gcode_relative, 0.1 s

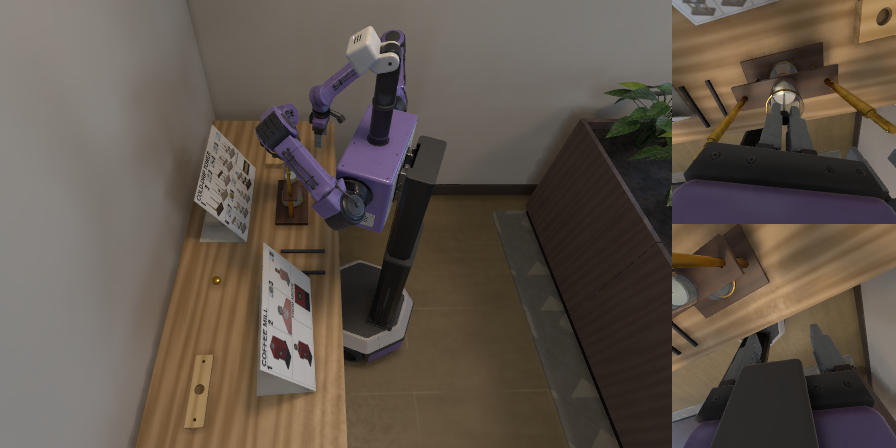R 340 -267 975, 0 0 -100, 10 -99 0, 71. L 405 -88 989, 0 0 -100, -2 -100 0, 12. Base. Camera -127 950 2109, 18 -58 -80, -94 -34 4

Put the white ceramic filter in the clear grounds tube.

T2 G91 G1 X0.1 Y-0.1 Z-2.7 A0.0 B0.0 C0.0 S0.4
